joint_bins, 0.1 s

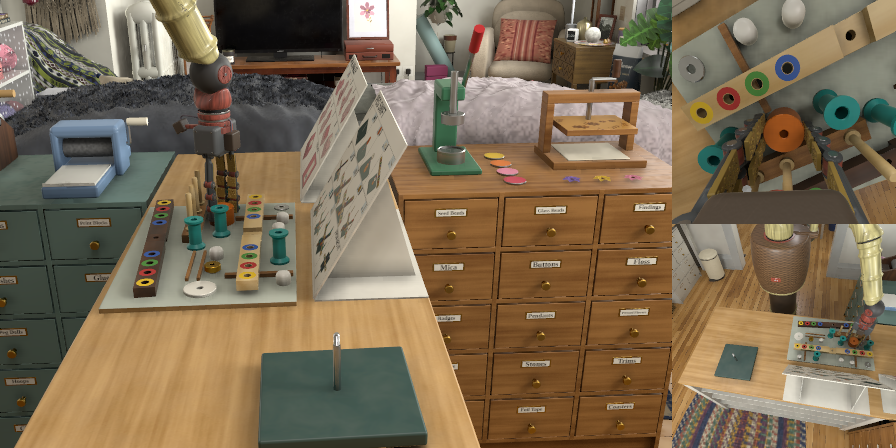R joints -49 60 27 63 0 30 71, 469 506 43, 0 0 -100, -38 -92 0, 49. Torso joints 429. Base. Camera 659 -956 574, 3 93 -37, 100 -4 -1

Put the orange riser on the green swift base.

128 123 128 131 128 129 128 83 128 128 128 128
